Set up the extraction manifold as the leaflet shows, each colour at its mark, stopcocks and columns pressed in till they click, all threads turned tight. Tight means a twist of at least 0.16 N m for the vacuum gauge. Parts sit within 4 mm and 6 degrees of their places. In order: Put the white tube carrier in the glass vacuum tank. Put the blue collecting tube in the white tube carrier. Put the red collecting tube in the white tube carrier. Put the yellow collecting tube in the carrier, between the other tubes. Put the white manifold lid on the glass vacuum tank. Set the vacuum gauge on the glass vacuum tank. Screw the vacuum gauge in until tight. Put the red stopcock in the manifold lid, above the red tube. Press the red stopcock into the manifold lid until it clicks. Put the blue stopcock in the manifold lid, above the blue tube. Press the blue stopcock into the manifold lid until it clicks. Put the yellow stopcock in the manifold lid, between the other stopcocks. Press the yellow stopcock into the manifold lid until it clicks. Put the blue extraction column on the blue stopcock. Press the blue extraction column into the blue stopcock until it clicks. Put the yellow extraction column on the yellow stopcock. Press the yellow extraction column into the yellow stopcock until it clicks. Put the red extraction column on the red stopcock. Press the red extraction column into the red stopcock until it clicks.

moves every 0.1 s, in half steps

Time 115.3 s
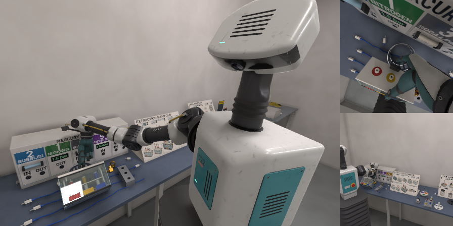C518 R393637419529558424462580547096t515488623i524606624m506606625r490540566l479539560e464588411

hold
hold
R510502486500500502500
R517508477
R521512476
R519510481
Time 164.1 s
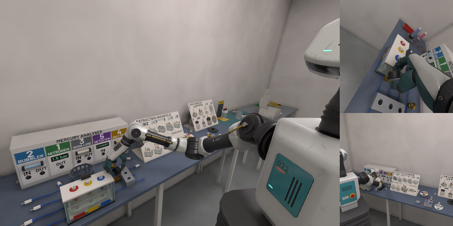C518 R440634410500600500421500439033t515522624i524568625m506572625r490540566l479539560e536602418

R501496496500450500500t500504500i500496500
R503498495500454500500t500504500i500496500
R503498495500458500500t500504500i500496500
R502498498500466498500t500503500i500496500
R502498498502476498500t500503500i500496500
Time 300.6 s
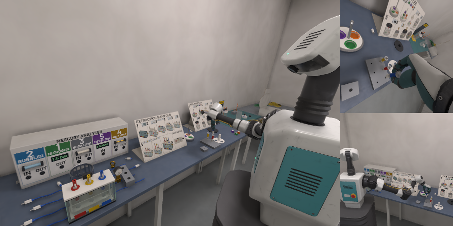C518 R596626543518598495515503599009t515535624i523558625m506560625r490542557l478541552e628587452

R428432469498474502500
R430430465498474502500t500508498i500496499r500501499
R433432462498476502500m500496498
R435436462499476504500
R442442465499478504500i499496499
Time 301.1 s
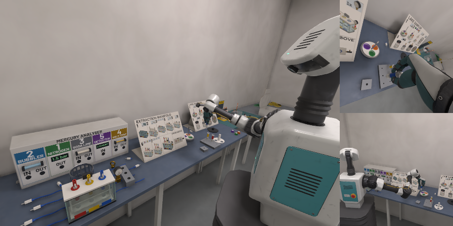C518 R578610535517599498492504600009t515535625i524558625m507560625r490543556l478541551e626584454

R455452471500482502500
R470466478500488502500
R484482488
R495492495
hold
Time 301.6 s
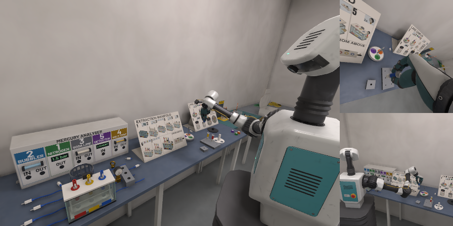C518 R573604531516599499485503599009t515535625i524558626m507560625r490543556l478541551e623584455

R502496498500498500500
hold
R500496498500500500500
hold
hold
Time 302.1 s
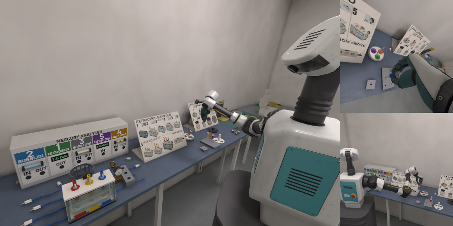C518 R573604532516599499485504599009t515535625i524558626m507560625r490543556l478541551e624584455

B500500502
B499501508
B499501518
B498502528
R499496496 B498503537
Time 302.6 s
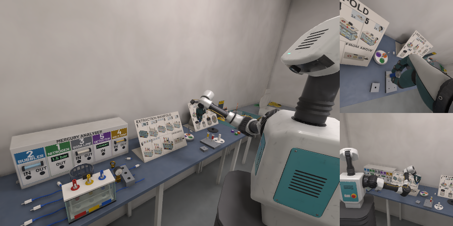C518 R561604530516599500479504598009t515535625i524558626m507560625r490543556l478541551e618584456

B497504545
B497504553
B496504560
B495505566
B495505572
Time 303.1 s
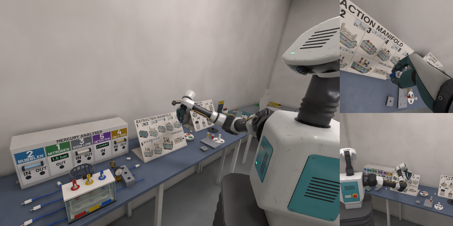C518 R522604517515599503458504591009t515535625i524558626m507560625r490543556l478541551e595584458

Rt502508497 B495506576
B495506579
B494506581
B494506581
Rt500507498 B494506582
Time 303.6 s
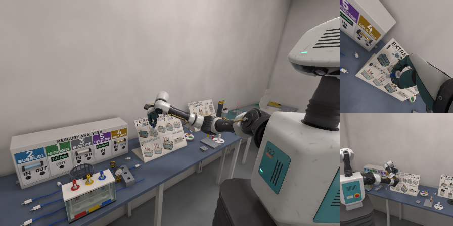C518 R473604487514599508433504574009t516535624i524558626m507560625r490543556l478541551e562584452

B495506580
B495506578
B495505574
B495505570
B496505563
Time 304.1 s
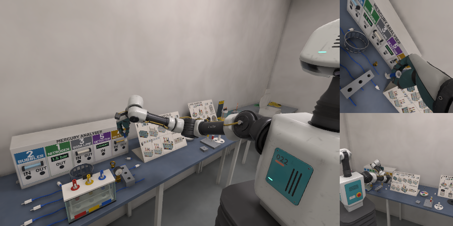C518 R439604446511599511415504553009t515535624i524558626m507560625r490543556l478541551e532584437

B496504557
B497503551
B497503542
B498503532
B498502524
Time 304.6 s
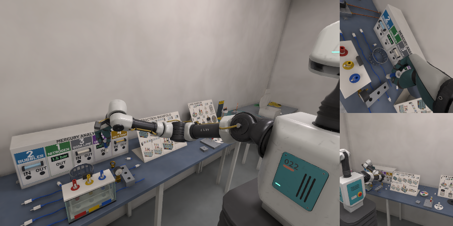C518 R424604420509599513408504538009t515535624i524558626m507560625r490543556l478541551e517584424

B499501515
hold
hold
hold
hold
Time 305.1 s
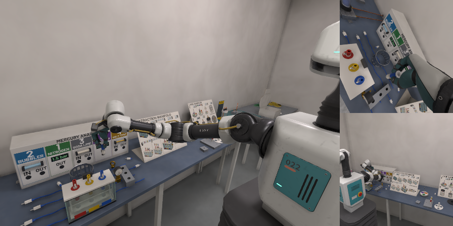C518 R423604417509599513407504537009t515535624i524558626m507560625r490543556l478541551e515584422

hold
R509492470502490500500
R515490443502480500500
R520488424504472499500
R522490424504470499500
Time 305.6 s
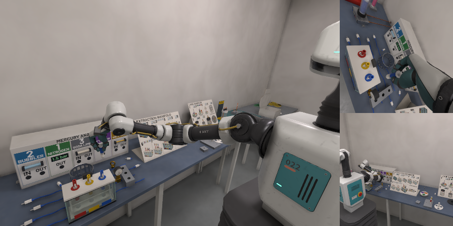C518 R426603405507598516403503523009t515535624i524558626m507560625r490543556l478541551e515586421

R520504436502476500500
R514520459500484500500
R507528483
R503526495
R502516498
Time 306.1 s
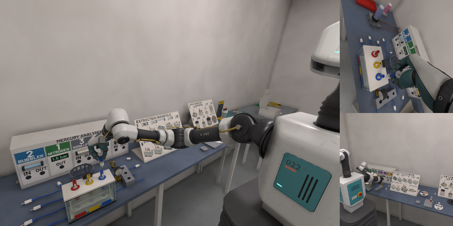C518 R428609399506598517401503513009t515535624i524558626m507560625r490543556l478541551e517590420

hold
hold
hold
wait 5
R500496498
hold
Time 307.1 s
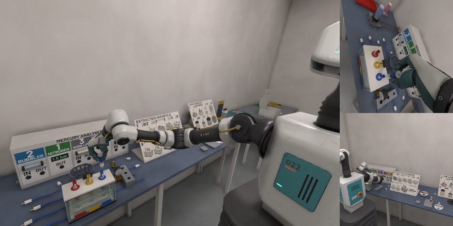C518 R428609398505598517401503513009t515535624i524558626m507560625r490543556l478541551e517591419

hold
hold
R502504498499500504500
R502510498497500509500
R504514499497500507500
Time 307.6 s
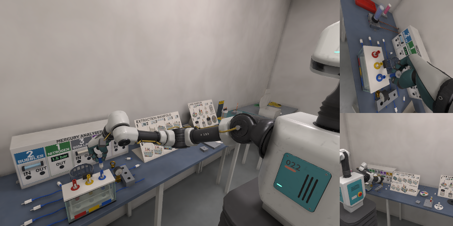C518 R427610398503599516401501513009t515535624i524558626m507560625r490543556l478541551e518590421

R504512499497500505500i499495498
R502512498
R499510496500500502500
R501508496
R502502498
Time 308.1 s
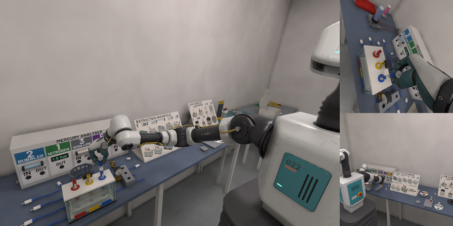C518 R427614398500599515401498513009t515535624i524557625m507559625r490543556l478541551e521590423

hold
hold
hold
hold
hold
R500498498
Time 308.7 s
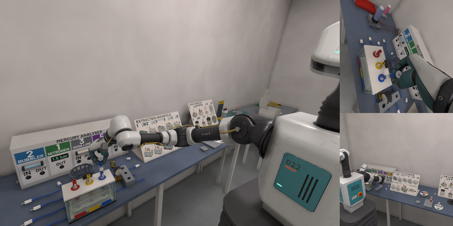C518 R427614398500599515401498513009t515535624i524557625m507559625r490543556l478541551e521590423

R500500498
hold
Rt501505499i499497499m499497499
Rt500502500i500499500m500499500
R502496498t500499500i500501500m500501500
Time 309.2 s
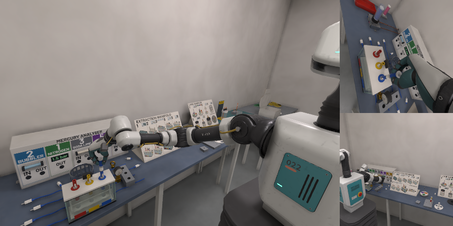C518 R427614398500599515401498513009t515534624i524558625m506559625r490543556l478541551e521590423

Rt500497500i500503500m501504500
R502492498t500495500i500505500m500505500
R502488498t500491500i500511500m500509500r500499502l500499502
R502480498t500493500i500508500m500506500r500498506l500498505
R502472498r500500505l500499504
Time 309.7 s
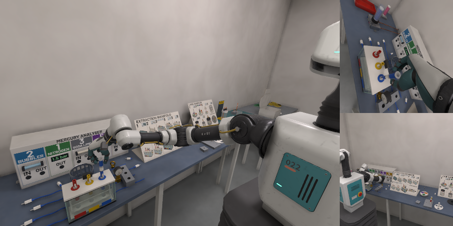C518 R427612398500599515401499513027t515526625i524568625m507568625r490541559l478540554e520589424

R500466500t500504500i500497500m500496500r500499507l501499506
R494464501494500501500t501508499i499498500m499498500r500499504l501499504
R488468502488500502500t500504500i500497500m500497500r500499503
R481480505480500503500t500504499i500499500m500499500
R477496506478500503500t500499500i500498500m500498500
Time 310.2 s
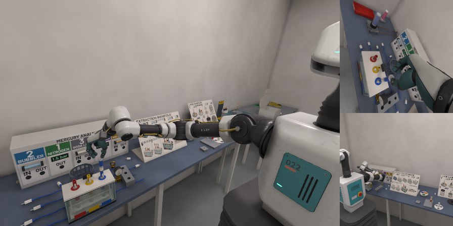C518 R425606399499600507401498513020t515531624i524565625m507565625r490540566l479539559e519581427

R485506505484500503500t500503500
R496512501t500498500
R501514496t500498500
R501520496t500496501
R500528498t500495501
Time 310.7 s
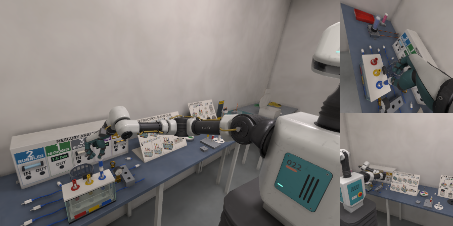C518 R423607399498600500401498513016t516533623i524564625m506564625r490540566l479539559e520579429

R498534500t499494502
R500540500t498491503
R500546500t498489503
Rt498487504
Rt497484504
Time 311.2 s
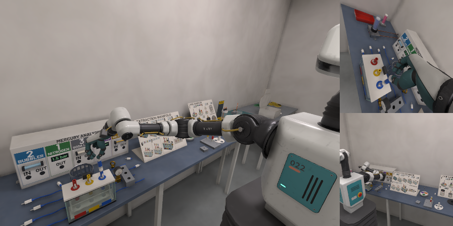C518 R423608399497600500401497513011t517538621i524564625m506564625r490540566l479539559e520581428

R491502497500500500500t497480505i500502500m500501500
Rt496478505
Rt497481503
hold
Rt499492501
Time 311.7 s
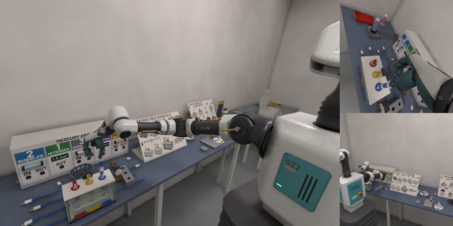C518 R421607399497600499401497513027t514523625i524566625m506565625r490540566l479539559e519579429

R506510497502500500500t500493501
R504508497t500494501
R502506498t500494501
R502504498t500494501
R502502498t500495501
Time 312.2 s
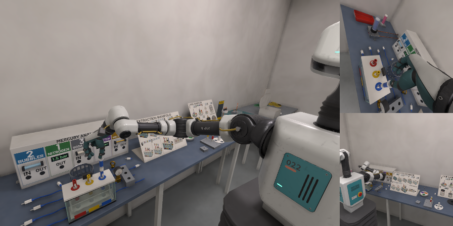C518 R421607399497600500401497513026t514524625i524566625m506565625r490540566l479539559e519580428

R501500496
R501500496t501497500
Rt501499500
R510496496504500499500t501496499i500504500m500505500
R519492495510500496500
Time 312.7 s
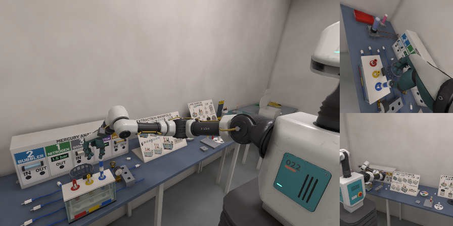C518 R422607399497600501401497513030t514522625i524567625m506566625r490540566l479539559e519580428

R527492492517502495500t501499499
R531496489522500497500t500503499
R524500488520500497500t500504499
R513500494t500503500
hold
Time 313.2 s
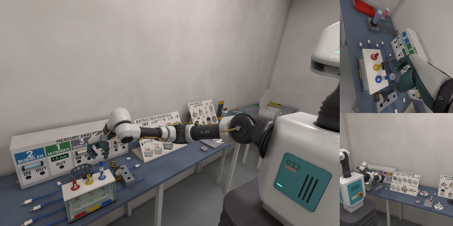C518 R427606398501599515401499513032t515523624i524570625m506570625r490540566l479539559e518587424

hold
hold
hold
hold
hold
R504514497
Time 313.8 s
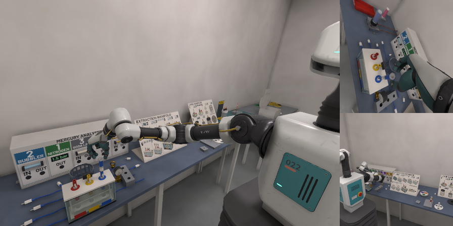C518 R427606398501599515401499513032t515523624i524570625m506570625r490540566l479539559e518586424

R506528499500500502500
R506534501
R502526500t500505500i500496500m500496500
R502516498
R501508496t500505500i500495500m500496500
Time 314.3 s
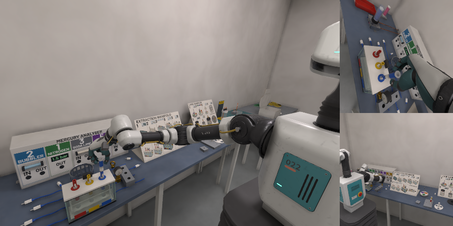C518 R428614398500599515401498513025t515527624i524567625m506567625r490540566l479539559e521588425

Rt500504500i500495500m500496500
R502500498t500504500i500495500m500496500
Rt500504500i500495500m500496500
Rt500504500i500495500m500496500
Rt500504500i500495500m500496500
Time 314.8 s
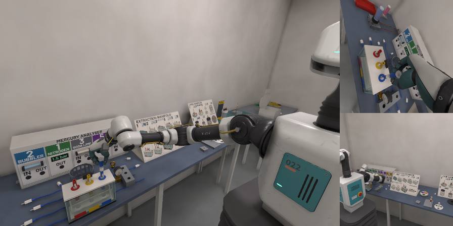C518 R428614398500599515401498513012t515533624i524560626m506561625r490540566l479539559e521589425

Rt500504500i500499500m500496500
Rt500501500i500498500m500499500
Rt500505498i499496499m500499499
R500494498t500509497i499494498m500497498r500500497l500500498
R499492496l501500497
R499490496m500496498r500500497
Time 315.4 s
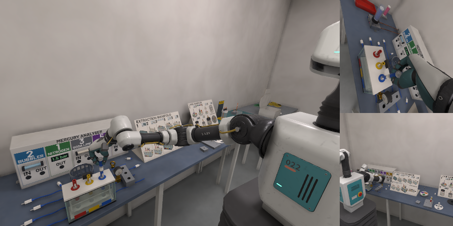C518 R427614398500599515401498513009t515535624i524558626m506559625r490540563l479539557e521589424

Rr500500497l501501497
Rt501509498r500500497
Rt501509497i499495498r500500497l500500498
Rr500501497l500500498
Rl500500498
